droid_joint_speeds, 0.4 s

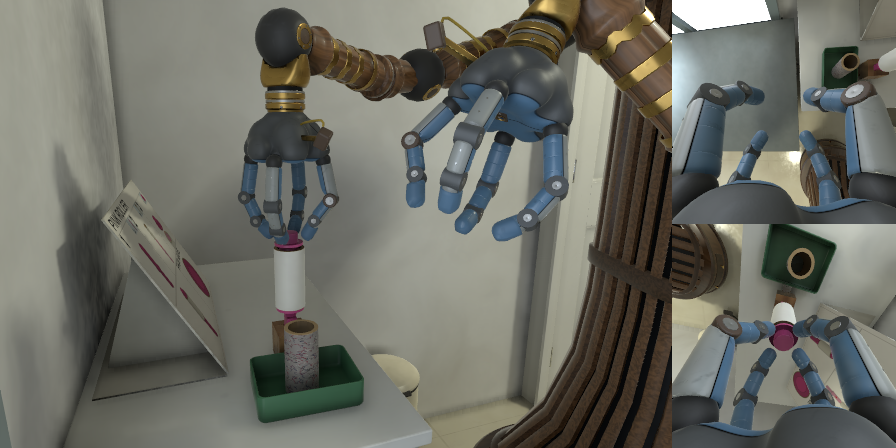R joints -21 69 -53 43 48 -96 68, 743 258 226, 0 1 -100, 97 -25 0, 41, tips 0 -30 179, 30 0 179, 0 31 179, -30 0 179. L joints 88 34 -72 138 27 -115 155, 544 481 301, 43 22 -88, 78 -57 24, 78, tips 0 49 179, 48 0 179, 0 -49 178, -49 0 179. Torso joints 501. Camera 698 944 394, -4 -97 -23, -100 4 0

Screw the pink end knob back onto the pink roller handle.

[0.03, 0.06, -0.20, -0.02, 0.19, 0.06, -1.78, 0.79, 0.000, 0.000, 0.000, 0.000, 0.000, 0.000, 0.000, 0.000, 0.000, 0.000, 0.000, 0.000, 0.00, 0.00, 0.00, 0.00, 0.00, 0.00, 0.00, 0.60, 0.000, 0.000, 0.000, 0.000, 0.000, 0.000, 0.000, 0.000, 0.000, 0.000, 0.000, 0.000, 0.000]
